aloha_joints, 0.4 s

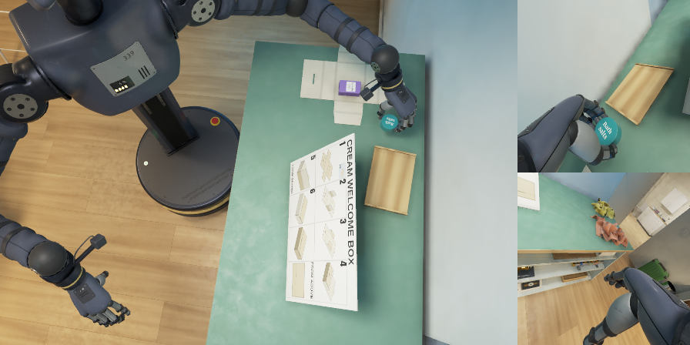R joints 20 62 -22 117 46 -71 36, 508 -339 148, 0 0 -100, 100 0 0, 96, tips 15 -12 123, 21 106 124, 4 106 125, -13 107 122, -28 104 102. L joints 4 59 6 83 57 -58 10, 514 579 91, 3 -8 -100, -95 -30 0, 43, tips 15 -15 125, 21 -75 126, 4 -73 126, -13 -68 122, -28 -69 109. Torso joints 691. Base. Camera 715 38 1121, -27 11 -96, 54 84 -5
[0.065, 1.036, 0.105, 1.443, 0.995, -1.005, 0.181, 0.45, 0.015, -0.015, 0.125, 0.021, -0.075, 0.126, 0.004, -0.073, 0.126, -0.013, -0.068, 0.122, -0.028, -0.069, 0.109, 0.354, 1.086, -0.388, 2.040, 0.801, -1.243, 0.629, 1.00, 0.015, -0.012, 0.123, 0.021, 0.106, 0.124, 0.004, 0.106, 0.125, -0.013, 0.107, 0.122, -0.028, 0.104, 0.102, 0.691, 0.000, 0.000, 0.000]

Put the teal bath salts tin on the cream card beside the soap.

[-0.440, 0.983, 0.545, 1.690, 0.903, -1.021, 0.389, 0.30, 0.016, -0.027, 0.123, 0.021, -0.067, 0.124, 0.004, -0.069, 0.125, -0.013, -0.068, 0.122, -0.028, -0.069, 0.109, 0.354, 1.086, -0.388, 2.040, 0.800, -1.244, 0.629, 1.00, 0.015, -0.012, 0.123, 0.021, 0.106, 0.124, 0.004, 0.106, 0.125, -0.013, 0.107, 0.122, -0.028, 0.104, 0.102, 0.691, 0.000, 0.000, 0.000]
